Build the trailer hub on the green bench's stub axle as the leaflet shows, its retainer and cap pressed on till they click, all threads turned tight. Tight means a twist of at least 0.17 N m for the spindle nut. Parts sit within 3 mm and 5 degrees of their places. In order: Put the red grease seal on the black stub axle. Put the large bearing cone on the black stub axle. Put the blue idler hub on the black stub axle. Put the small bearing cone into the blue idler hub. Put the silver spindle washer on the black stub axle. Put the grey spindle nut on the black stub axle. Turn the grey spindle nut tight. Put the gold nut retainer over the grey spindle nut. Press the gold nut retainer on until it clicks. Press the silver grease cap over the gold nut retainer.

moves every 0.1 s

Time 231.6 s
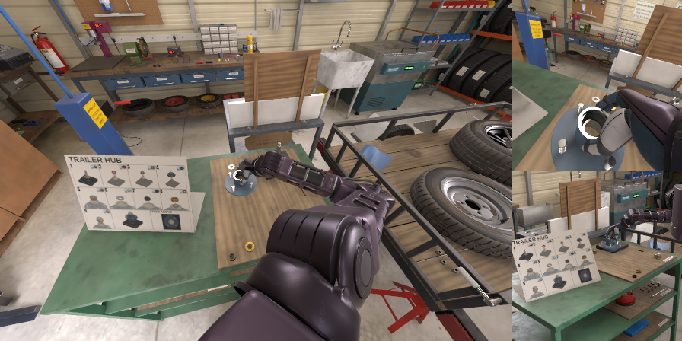C547 R488627358453588493485500599047t511510605i519568605m505569605r491535547l482535543e573594307 E443547

R522469525e509479506
R523470526e507482505
R524471527501499500500e505484505
R525472527e503487505
R525473528e501488506
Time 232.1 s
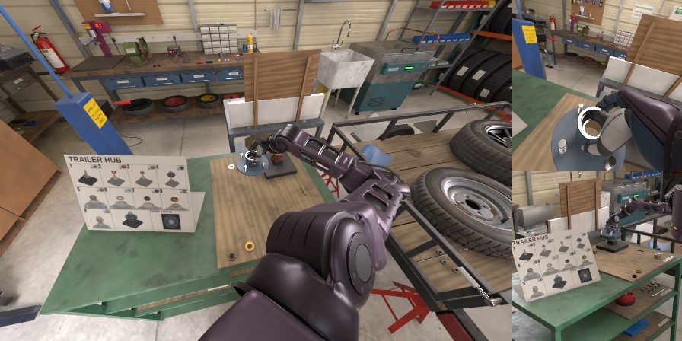C547 R498615371453588492484500599047t511510605i519568605m505569605r491535547l482535543e576586309 E443547

R525474529e500488507
R525477529e498489509
R526478529e496490510
R527481529e495490511
R527483530e493489513
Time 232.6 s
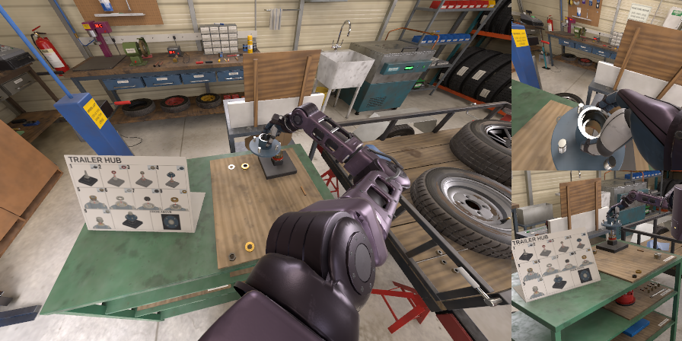C547 R513605388453588492484500599047t511510605i519568605m505569605r491535547l482535543e575581313 E443547

R527487531t507538488r500501500e491489515
R526492529e490490515
R524497527e489490515
R520502521e490490513
R516504516
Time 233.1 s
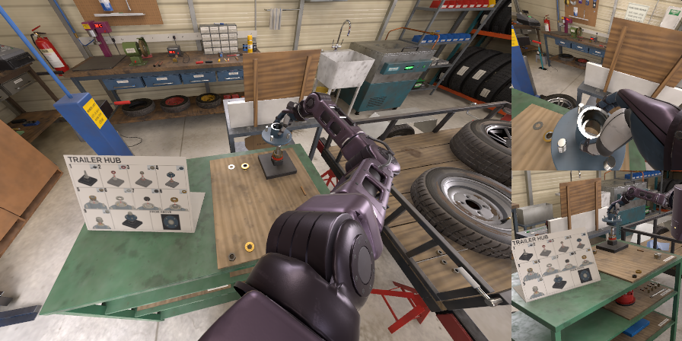C547 R525605404453588492484500599047t512510605i519568605m505569605r491536547l482535543e570576320 E443547

R511504510
R507503506
hold
R501496498500500500500
hold
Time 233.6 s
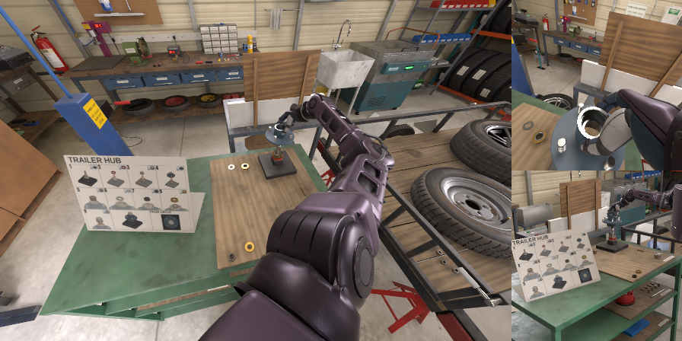C547 R528608408453588492484500599047t513510605i519568605m505569605r491536547l482535543e568575322 E443547

hold
hold
hold
hold
hold
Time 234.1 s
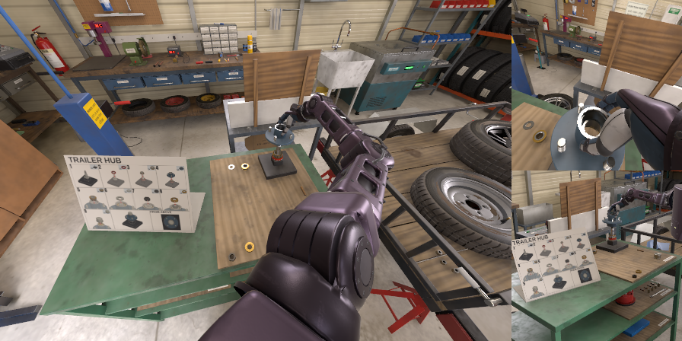C547 R528608408453588492484500599047t513510605i519568605m505569605r491536547l482535543e568575322 E443547

R500492495
hold
hold
hold
R500494497
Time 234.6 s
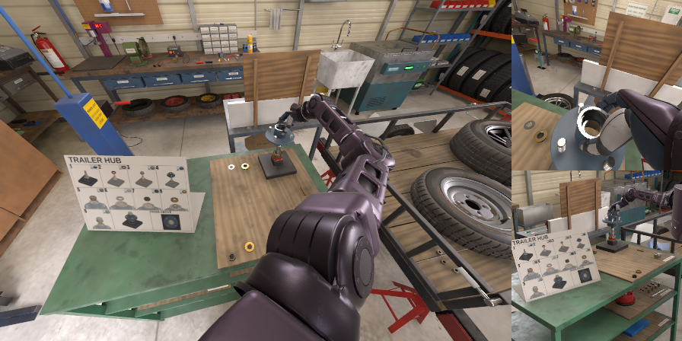C547 R528608407453588492484500599047t513510605i519568605m505569605r491536547l482535543e568575322 E443547

hold
R500494497501499499500
R500495496501498497500
R500498496
R499502497500499498500
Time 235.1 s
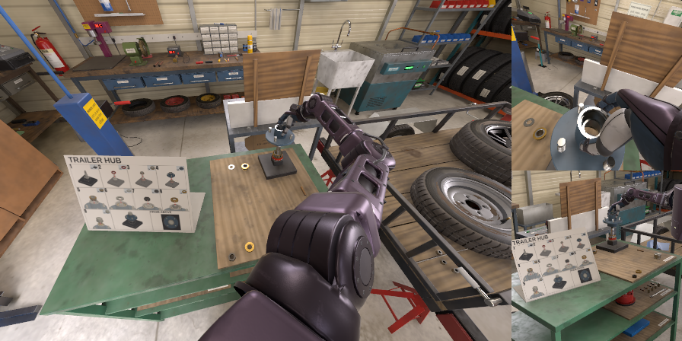C547 R528608407455589492482500598047t513510605i519568605m505569605r491536547l482535543e568575322 E443547

R500507497
R500511497
R501517497
R500521497501500500500
R500521497
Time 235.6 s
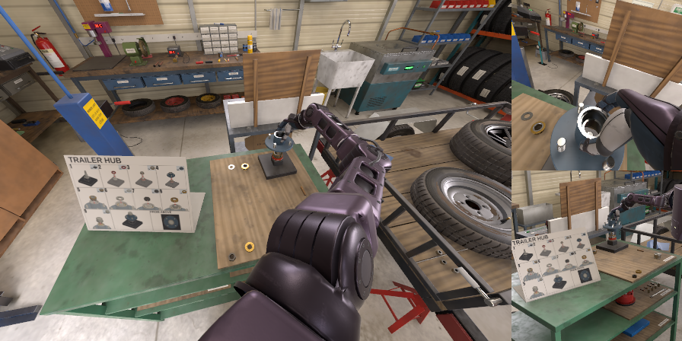C547 R528617407456590491481501598047t513510605i519568605m505569605r491536547l482535543e567578321 E443547

R500518497e496504503
R500513497
R500509497
R500504497
R500502497
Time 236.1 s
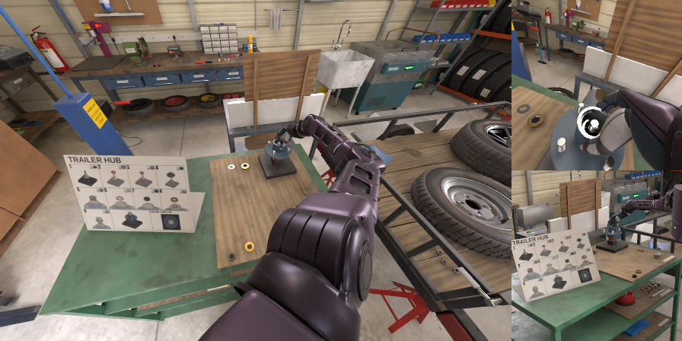C547 R528627407456590492481500598047t513510605i519568605m505569605r491536547l482535543e566581322 E443547

R500502497
R500502498t504538488
R500502498
R500501497
R501500496
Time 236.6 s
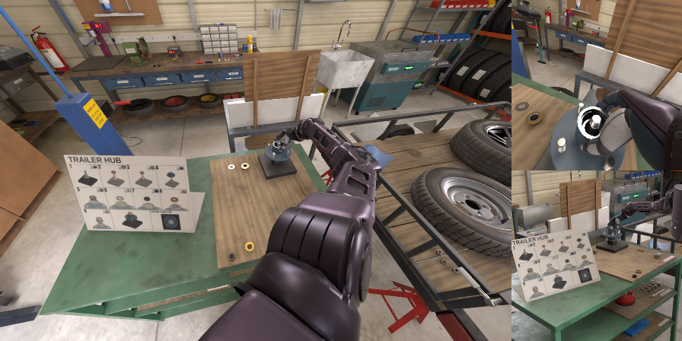C547 R528631407456590492482500598047t513510605i519568605m505569605r491536547l482535543e564582322 E443547

hold
hold
R500496497
R499498497t502529494i499485498m500484496
R499498497t501510499i500495500m500494499
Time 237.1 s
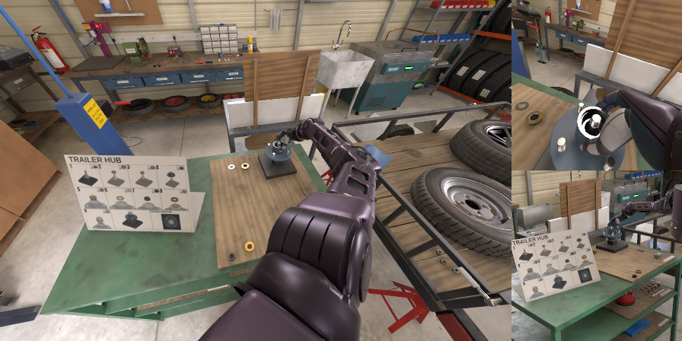C547 R528631407456590492482500598047t513509605i520568605m505569605r491536547l482535543e564582322 E443547

Rt500499500i500501500m500501500
Rt500497500i500503500m500503500
Rt500495500i500505500m500505500
Rt500488499i500512500m500511500r500498502l501498502
Rt500492500i500509500r500497503l501498503
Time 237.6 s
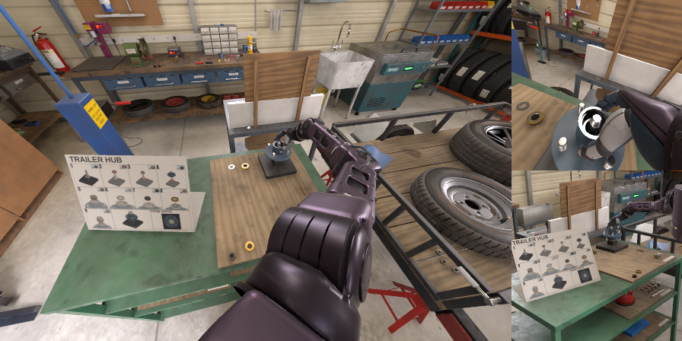C547 R528631408456590492481500598060t513503605i520576606m505576606r491536548l482535543e565582323 E443547

Rt500497500i500502500m500503500r500500504l500499505
Rt500502500m500497500r500500503l500499504
Rr500500502
Rr500500502e496507500
R500497499r500500502l500500501e494511499
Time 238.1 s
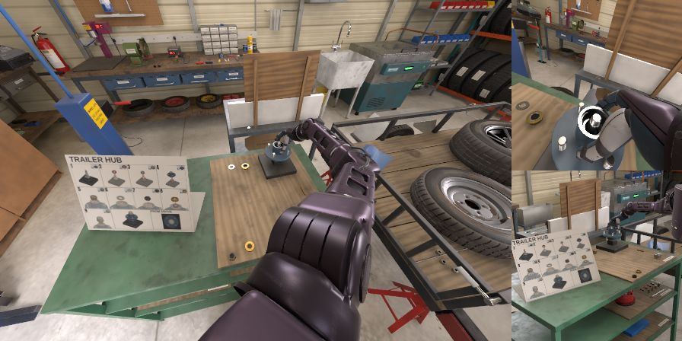C547 R528631408456590492481500598065t513501604i520578606m505577606r492534553l482532549e564583323 E443547

R502489500e496507500
R501480499r500500502l500500501e502498500
R489470497500503500500
R474463496500507501500
R460464495500509502500
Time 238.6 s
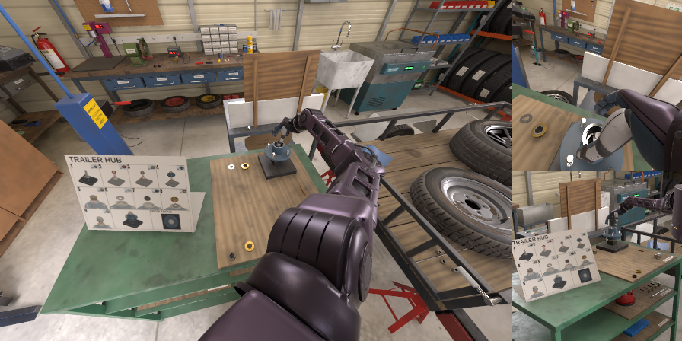C547 R522618407455589495488500599065t513501604i520578606m505577606r492534555l482532550e566582322 E443547

R451473493500511503500
R447491493499512503500
R447508493499513503500
R454526494500513504500
R463539494501513504500
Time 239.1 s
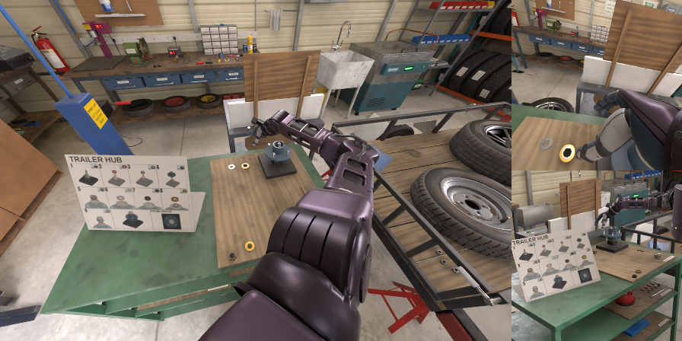C547 R498620404451587505509500600065t513501604i520578606m505577606r492534555l482532550e563577326 E443547

R473549495501513504500
R479552496500512503500
R483552496500510503500
R486549496501508502500
R490539497501506501500
